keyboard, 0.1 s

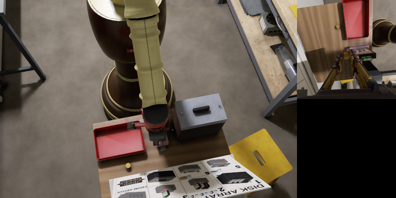R 10 1046 325, 0 100 1, -12 -1 99, 23. Base. Camera 1260, -1 90 43, 100 2 0

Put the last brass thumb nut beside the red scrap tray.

> a18 f13 s8 e9 x10
